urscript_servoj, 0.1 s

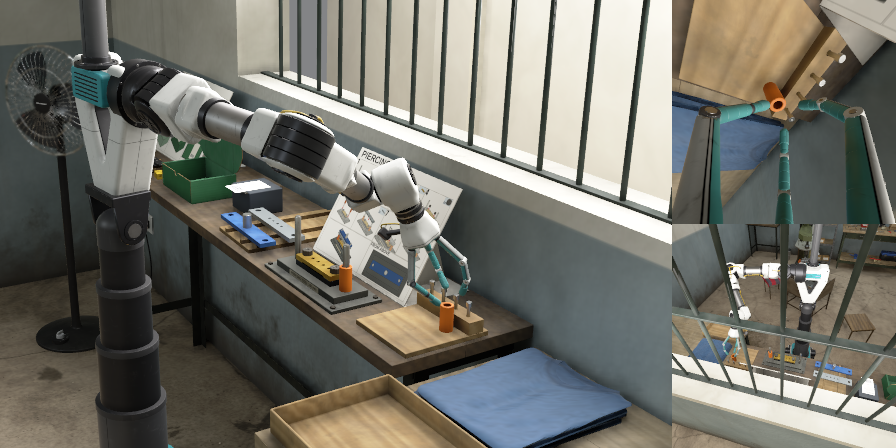R joints 35 92 -66 120 46 -50 55, 487 -538 101, 42 -16 -89, 90 -7 43, 50, tips 0 -31 200, 27 16 199, -27 16 199. Torso joints 477. Base. Camera -883 -1799 916, 60 72 -34, 77 -64 1
servoj([0.6083, 1.5992, -1.1546, 2.0983, 0.7956, -0.8644, 0.9608])
rq_move(182)
set_thumb([0.000, -0.031, 0.200])
set_index([0.027, 0.016, 0.199])
set_middle([-0.027, 0.016, 0.199])
set_torso([0.477])
set_base([0.000, 0.000, 0.0000])

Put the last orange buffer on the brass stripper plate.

servoj([0.6042, 1.5965, -1.1582, 2.0955, 0.7835, -0.8594, 0.9678])
set_thumb([0.000, -0.031, 0.199])
